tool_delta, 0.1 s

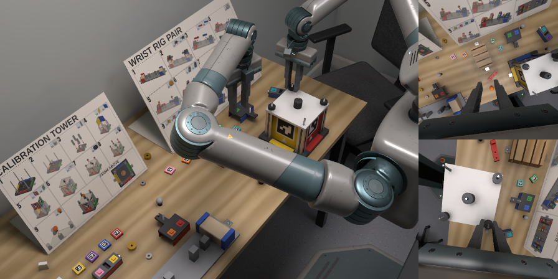R 258 1115 1344, 1 100 0, -80 0 60, 23. L 63 1017 1135, 0 100 0, 79 0 61, 34. Base. Camera 1275, -2 71 70, 100 3 0

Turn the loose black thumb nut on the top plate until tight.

R500501500499500501489 L500500500 B500500500
